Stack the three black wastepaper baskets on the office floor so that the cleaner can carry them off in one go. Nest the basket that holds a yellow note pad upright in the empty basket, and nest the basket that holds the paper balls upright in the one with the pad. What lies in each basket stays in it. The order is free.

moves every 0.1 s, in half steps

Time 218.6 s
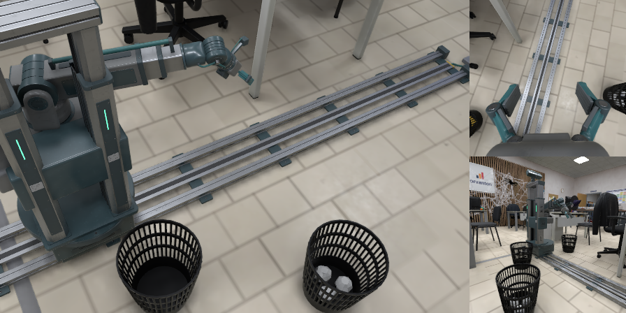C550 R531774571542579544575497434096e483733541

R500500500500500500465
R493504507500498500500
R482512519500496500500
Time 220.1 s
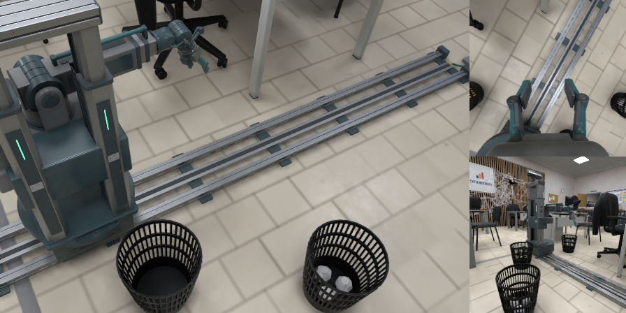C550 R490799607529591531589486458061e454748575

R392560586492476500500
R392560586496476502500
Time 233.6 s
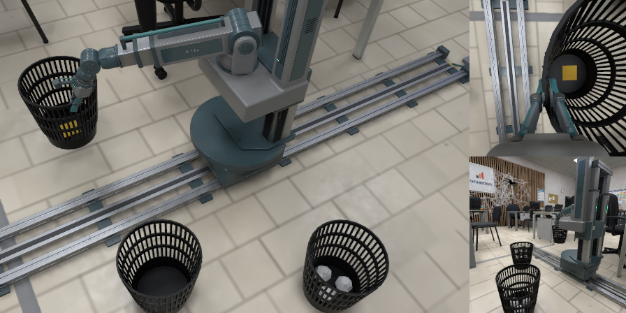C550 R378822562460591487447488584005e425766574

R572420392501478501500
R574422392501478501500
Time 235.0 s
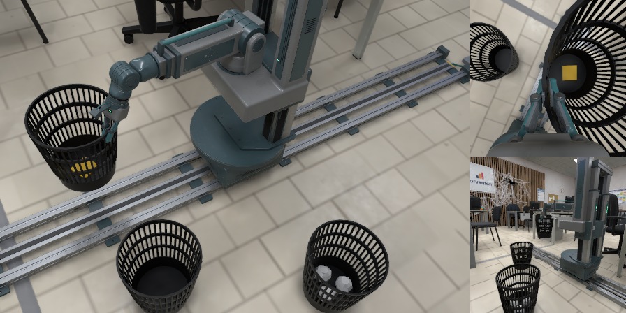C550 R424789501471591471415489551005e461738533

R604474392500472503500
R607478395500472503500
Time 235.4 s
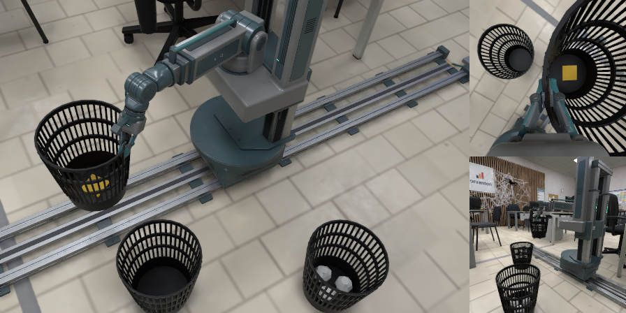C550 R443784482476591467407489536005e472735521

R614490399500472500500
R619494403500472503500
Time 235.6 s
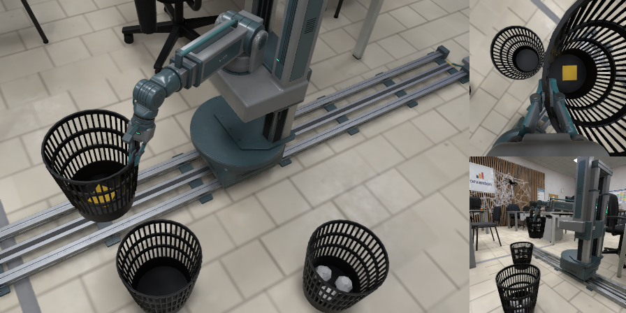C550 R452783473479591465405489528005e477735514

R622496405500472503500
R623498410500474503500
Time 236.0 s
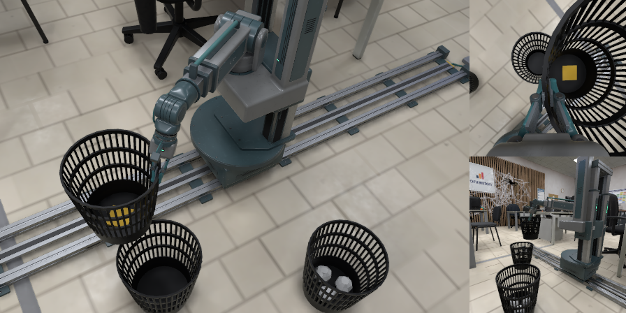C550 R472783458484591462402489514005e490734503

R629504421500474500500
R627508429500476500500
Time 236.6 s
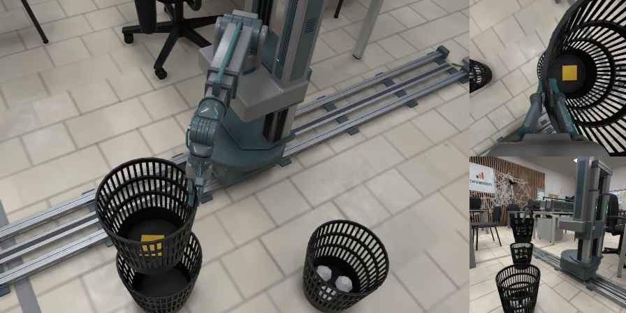C550 R499786443492591460401490496005e509737490

R535528486500494503500
R517518494
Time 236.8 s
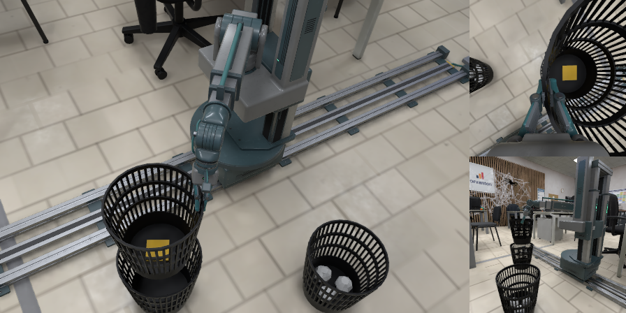C550 R504790441493591460401490493005e512739488

hold
hold
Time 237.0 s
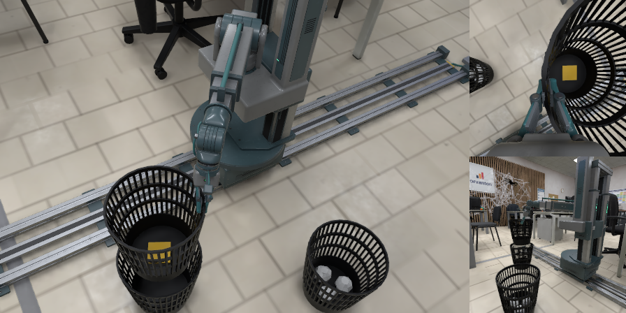C550 R505791440494591460401490492005e512740488

hold
R499498501499500504500
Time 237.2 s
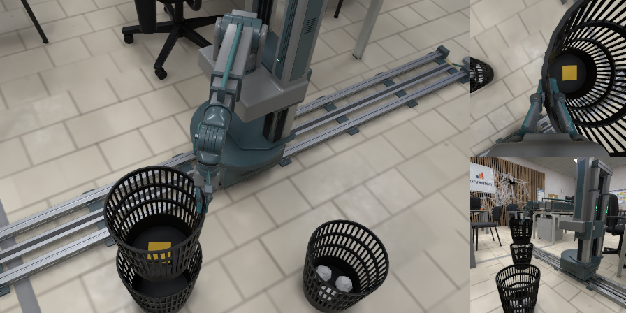C550 R505791440494591460401490492005e512740488

hold
R499498501496500504500
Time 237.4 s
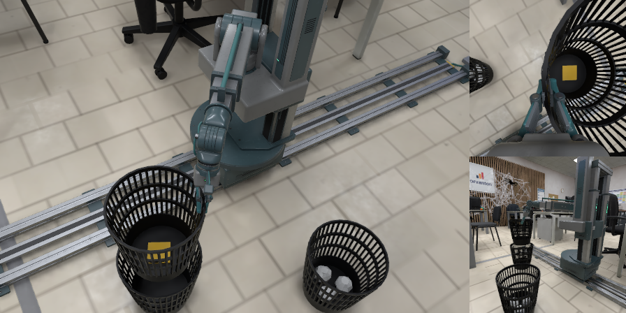C550 R505791440493591460401489492005e512740488

hold
hold
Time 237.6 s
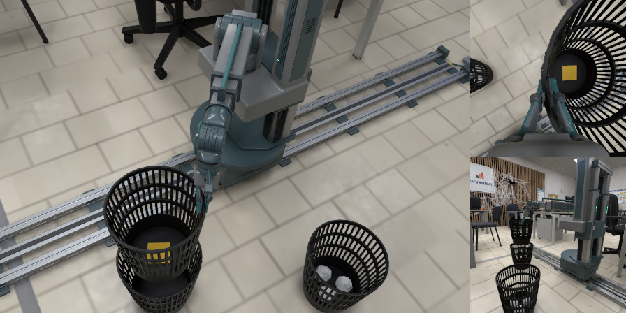C550 R505791441493591459401489492005e513741489

R500498500
R500506500
R500522500
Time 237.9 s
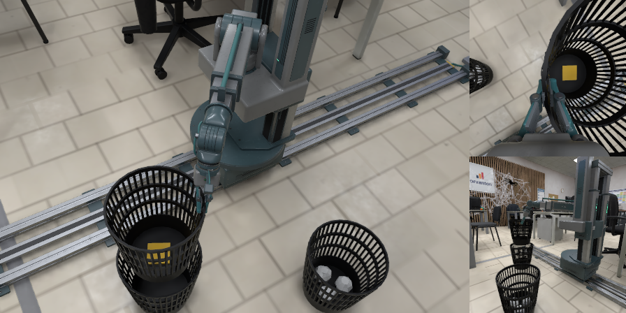C550 R505791441493591458401489492005e513741489

R499546499
R499570499
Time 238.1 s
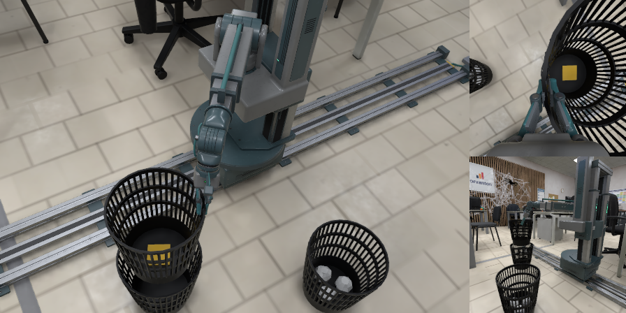C550 R505794440493591458401489492005e513743489

R497592497
R497608500
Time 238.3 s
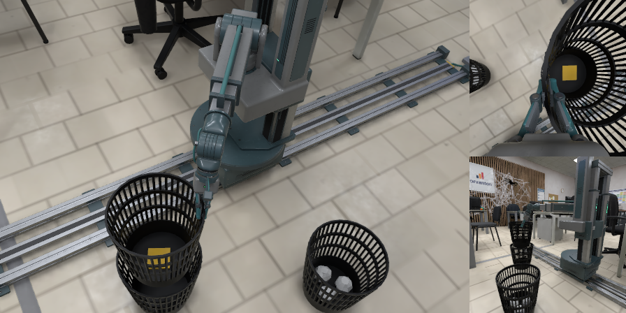C550 R505801440493590458401489492005e512749489

R497616500502500504500
R499620501
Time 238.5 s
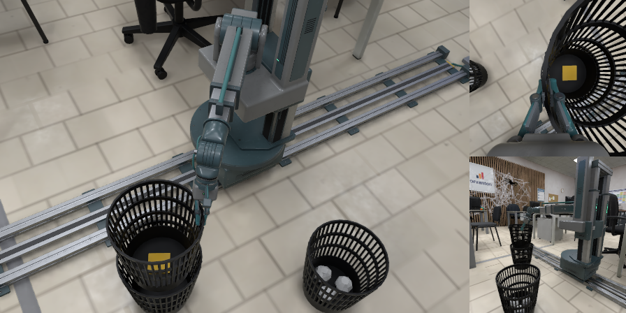C550 R504810440493590458401489492005e512757489

R500620503
R501620501
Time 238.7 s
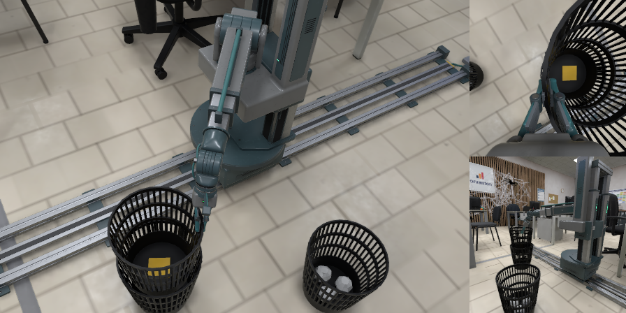C550 R504821440493591458401489492005e512765488

R500616503
R499612501
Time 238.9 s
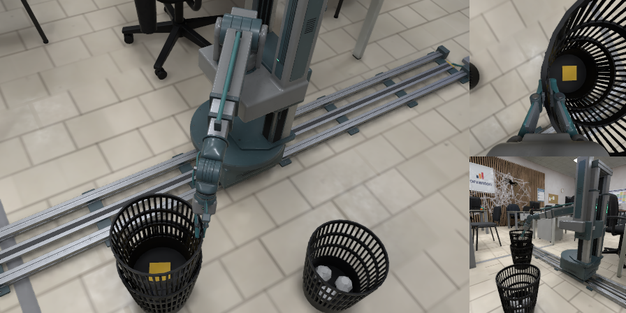C550 R505830440493591458401489492005e512773488

R499606501
R499598501
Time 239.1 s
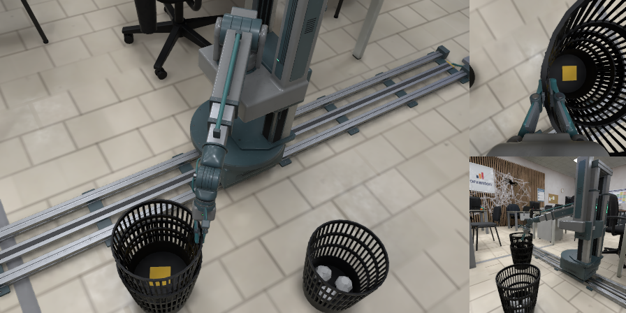C550 R504839440493591458401489492005e512781487

R501586501
R501574501
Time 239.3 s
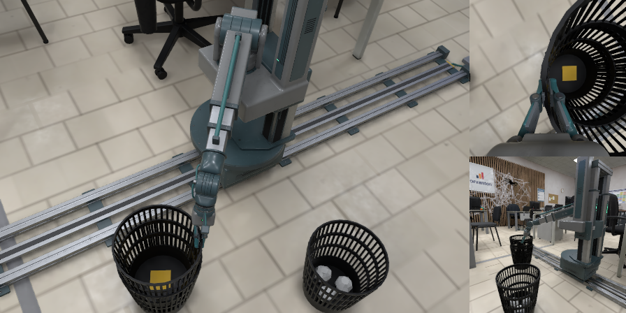C550 R504846440493591458401489492005e512787487

R501562501
R499552501
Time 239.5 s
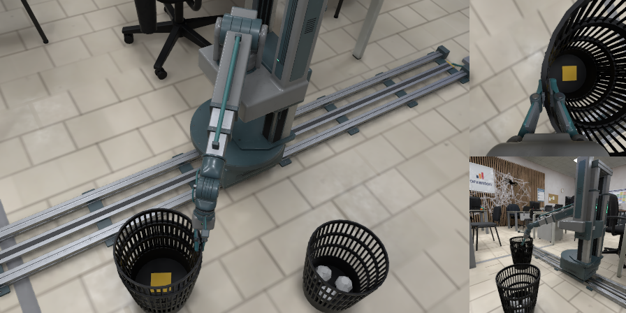C550 R505852440493591458401489492005e512792487

R499542501
R499530501
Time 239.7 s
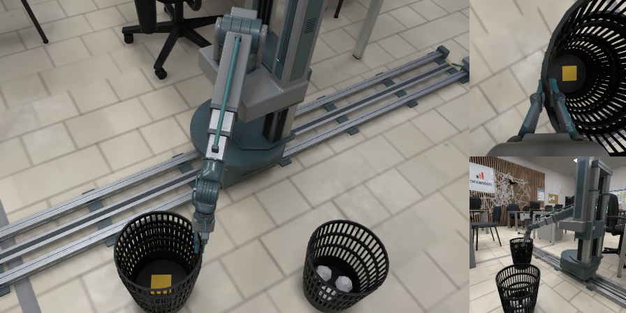C550 R505856440493591459401489492005e512796486

R500520500
hold
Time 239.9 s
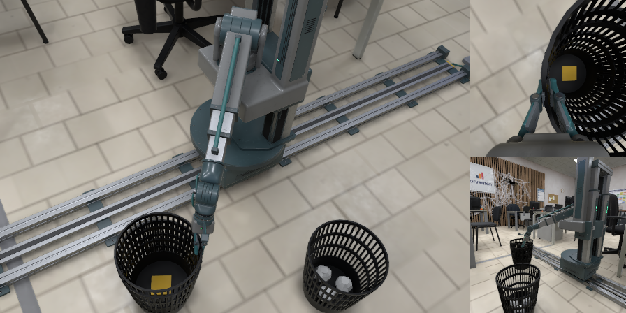C550 R505859440493591459401489492005e512797486

hold
hold
R500504500500500500540
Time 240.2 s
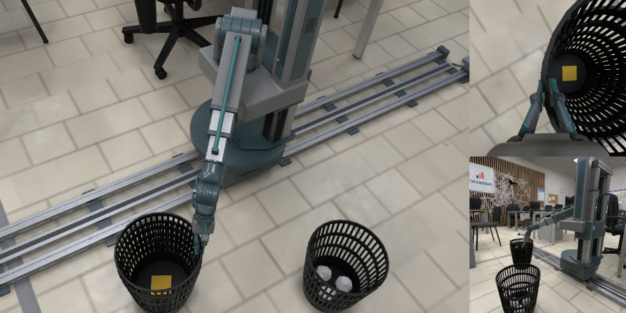C550 R505859440493591459401489492005e512797486

R500502500500500500540
R500500500500500500540
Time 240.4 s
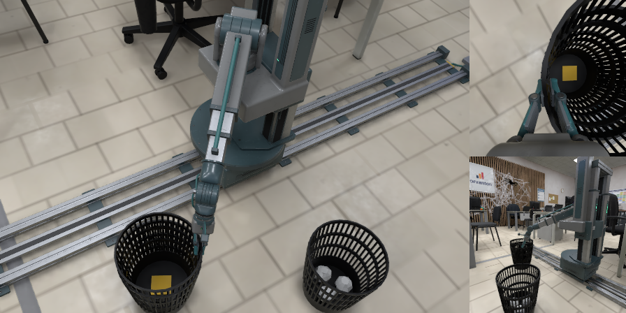C550 R505859440493591459401489492013e512797486

R500500500500500500540
R500498500500500500540
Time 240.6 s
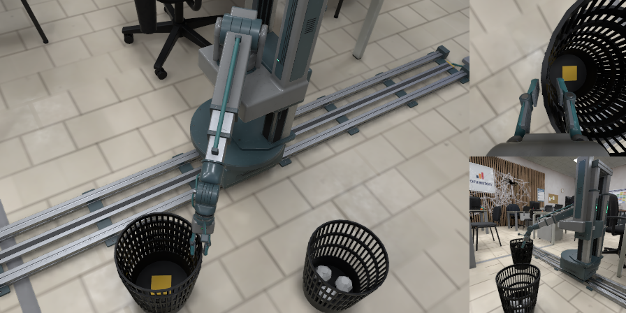C550 R505859440493591459401489492039e512797486

R500500500500500500530
hold
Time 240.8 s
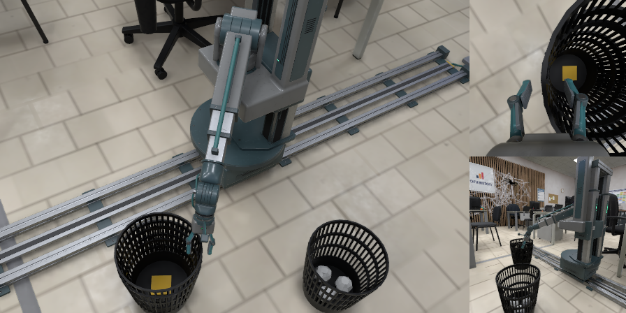C550 R505859440493591459401489492062e512797486

hold
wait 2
R500482500
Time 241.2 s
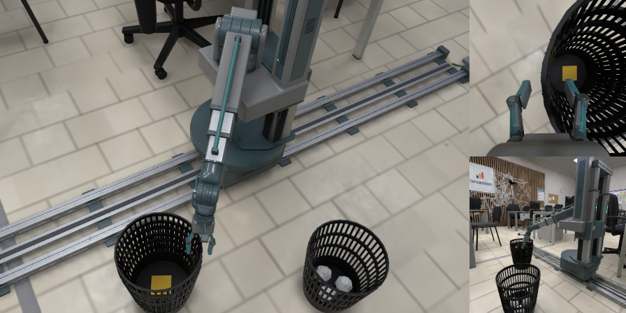C550 R505859440493591459401489492062e512797486

R500460500
R497428500
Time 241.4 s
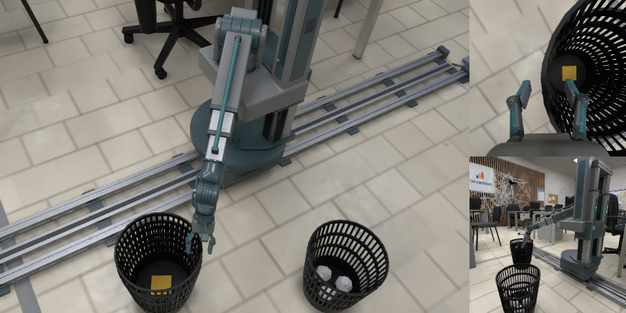C550 R505857440493591459401489492062e512795486

R494404500
R483388504501496501500
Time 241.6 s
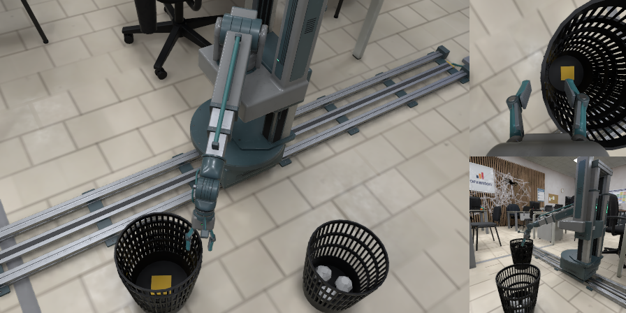C550 R504850440493591459401489492062e512789487

R469390507503494503500
R451418512506494503500
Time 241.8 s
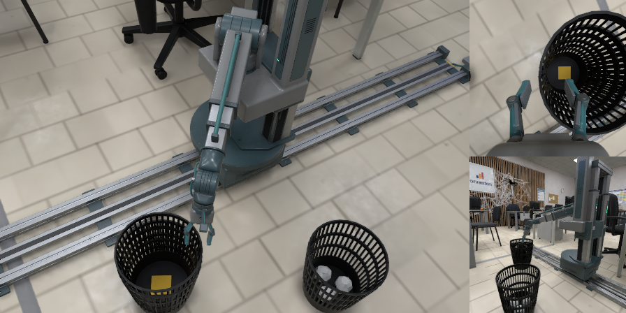C550 R502841441493591459401488491062e510781487

R438452514506496503500
R443484512
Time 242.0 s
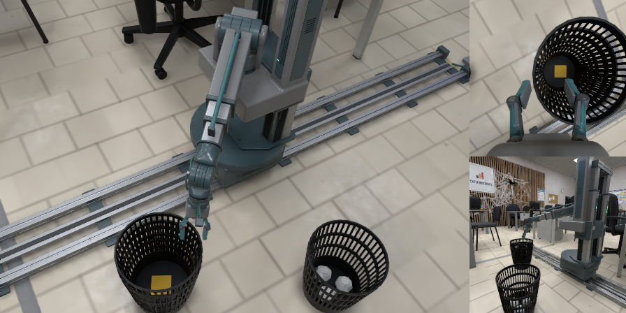C550 R498835442493592461401488489062e507777488

R455502511503500503500
R473506505
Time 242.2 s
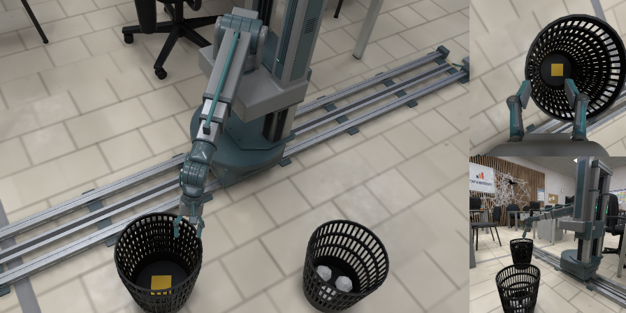C550 R494835443493592462401488489062e503776488

hold
R494502500
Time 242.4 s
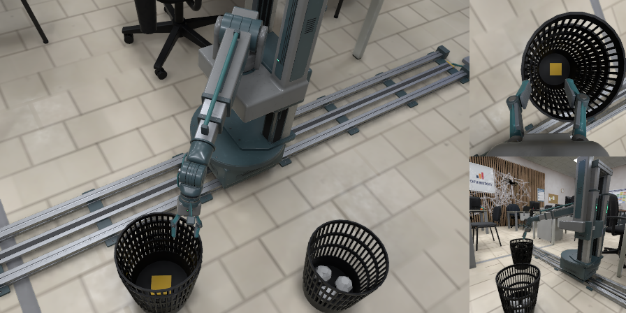C550 R492835443492592462401487489062e502777488

hold
hold
hold
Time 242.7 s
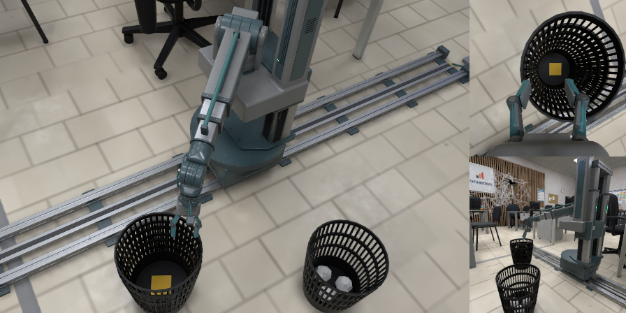C550 R492835443492592462401487489062e502777488

B500500502
B500500509
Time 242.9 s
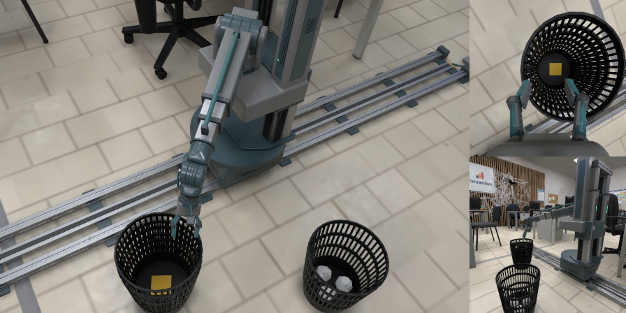C550 R492835443492592462401487489062e502777488

B500500519
B499500529
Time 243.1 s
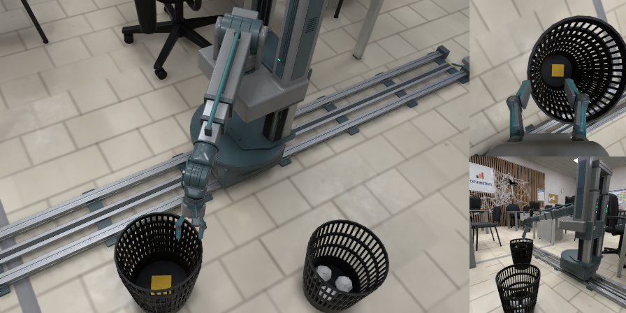C550 R498835441494592462402487485062e505777487

B499500538
B499500547
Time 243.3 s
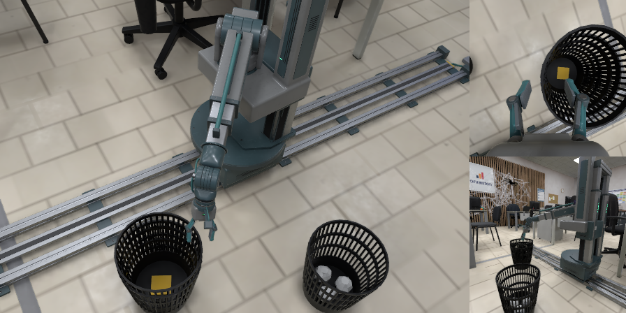C550 R508835439496592461403487480062e512777486

B499500556
B498501563
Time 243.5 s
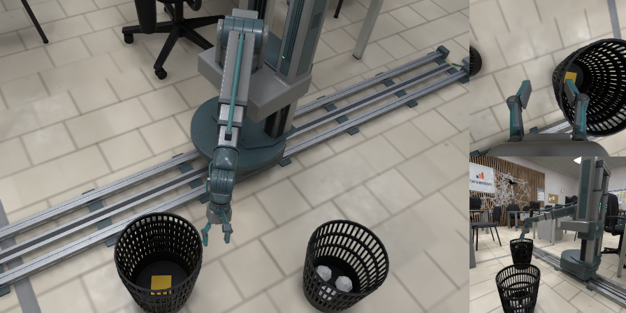C550 R522835437499592461405487472062e521777484

B498501570
B498500575
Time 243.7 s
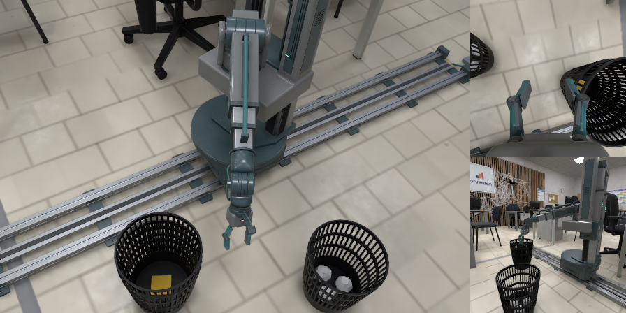C550 R540835436503592461409487462062e534777483

B498500579
B498501582
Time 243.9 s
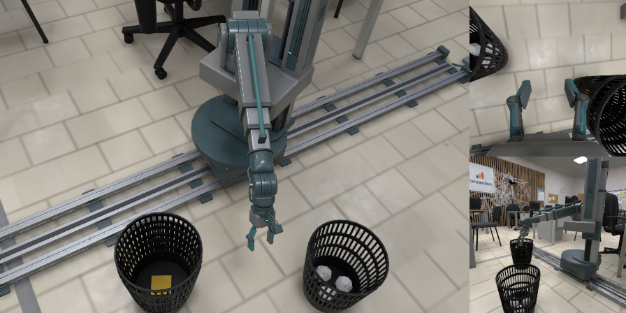C550 R555835437506592462412487454062e548777483

B498501584
B498501584
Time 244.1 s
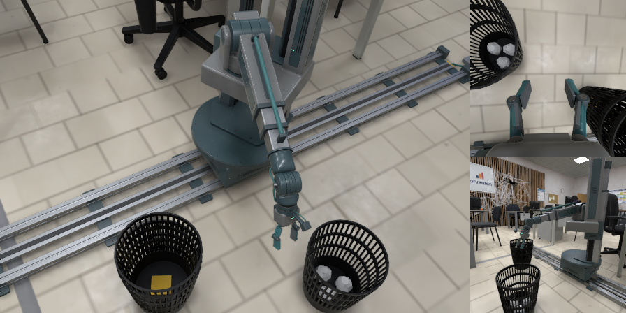C550 R581835442512592463420487441062e563777485

B498501583
B498501581
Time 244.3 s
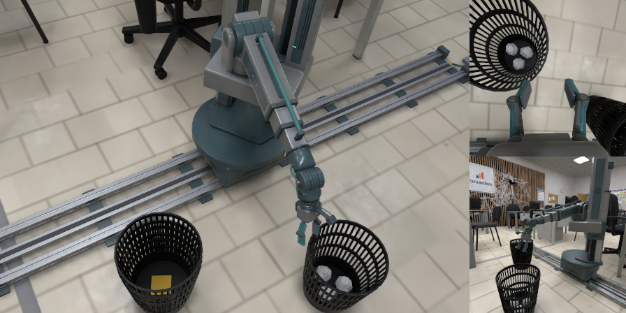C550 R600835448516592465428487432062e578777489

B498501578
B498501574
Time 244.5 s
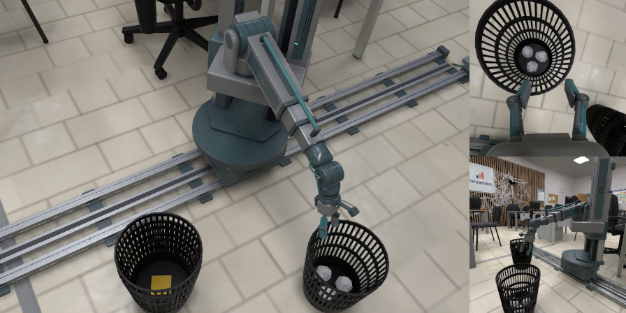C550 R618835456520592467436487424062e592777494

B499502568
B499502562
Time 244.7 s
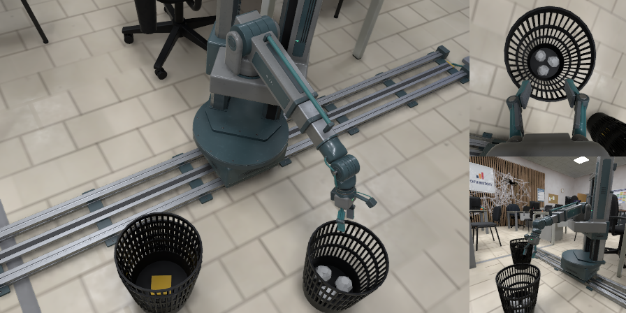C550 R633835464523592469444487418062e603777500

B499501554
B499500546
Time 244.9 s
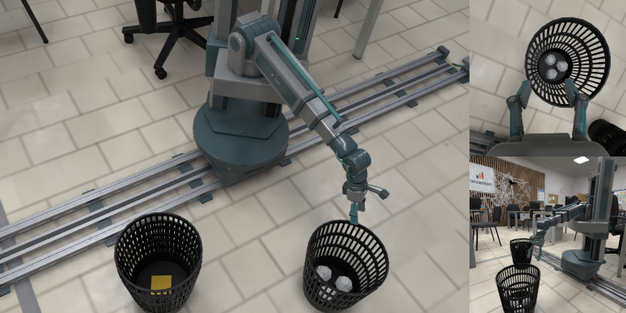C550 R641835470525592470449487415062e612777505

B500500536
B500501527
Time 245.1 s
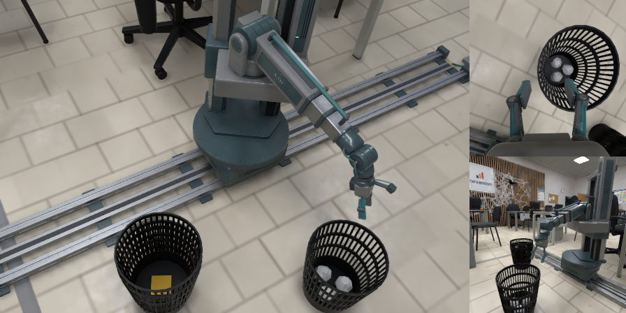C550 R650835477527592472454487412062e618777510

B500501517
hold
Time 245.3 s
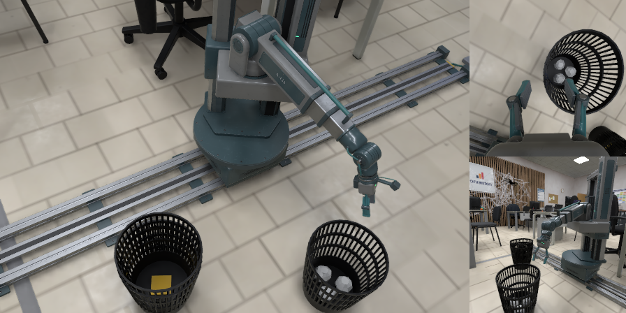C550 R653835479528592473456487411062e621777512

hold
hold
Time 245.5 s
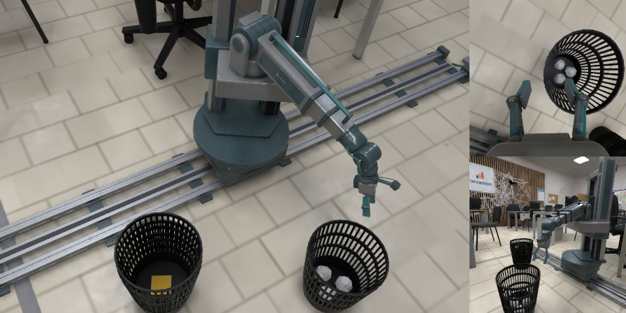C550 R653835479528592473456487411062e621777512

hold
hold
R500516497
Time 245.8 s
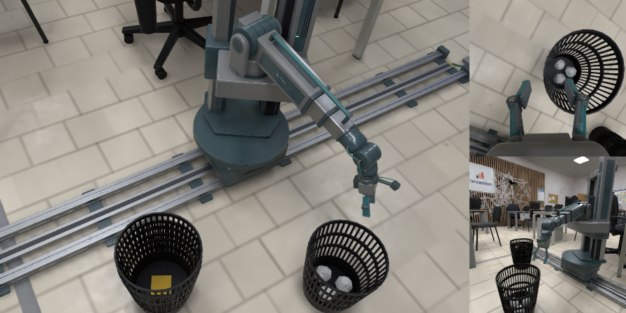C550 R653835479528592473456487411062e621777512

R501536493
R502564489
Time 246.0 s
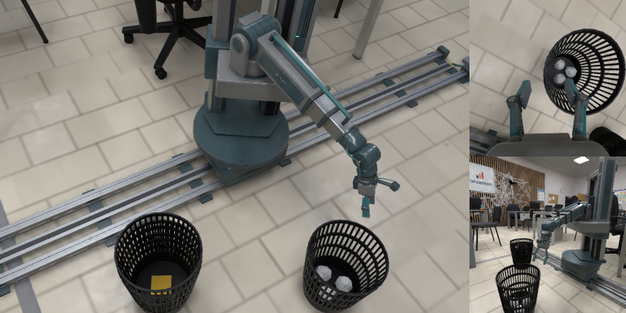C550 R653837478528592473456487411062e621778511

R502584486
R502600486500502500500
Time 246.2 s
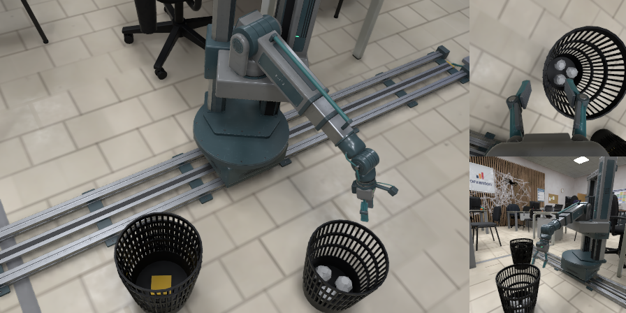C550 R653844477528592473456487411062e621784510

R502608486
R501606490
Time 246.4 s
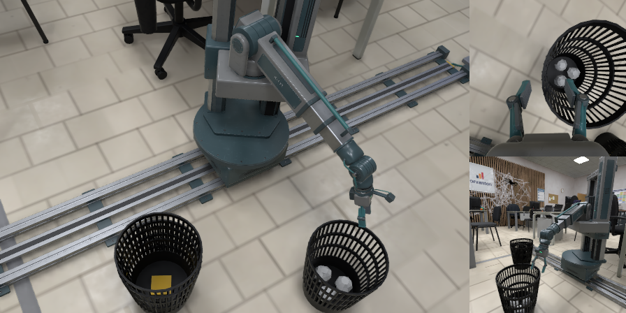C550 R653852476528592473456487411062e622791509

R500598494
R500582497
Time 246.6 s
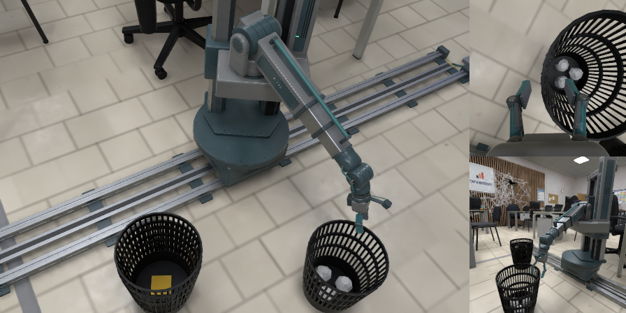C550 R653859475528592473455487411062e622798508

R500568500500500500460
R500550500500500500460
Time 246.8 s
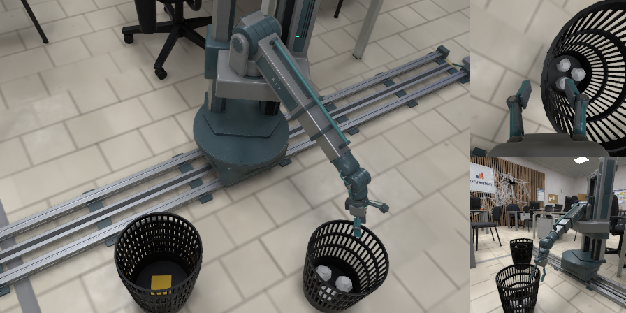C550 R653867475528592473455487411062e622804507

R499538501500500500460
R500522500500500500460
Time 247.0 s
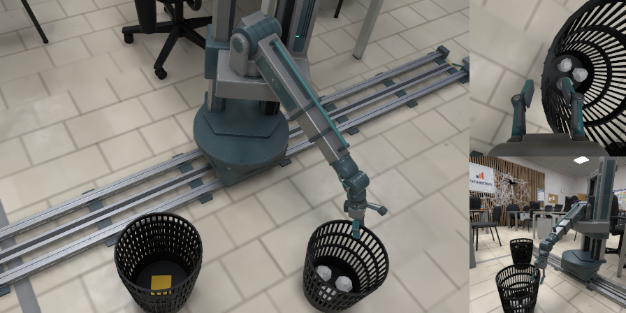C550 R653870475528592472455487411046e623807507

R500510500500500500460
R500502500500500500468
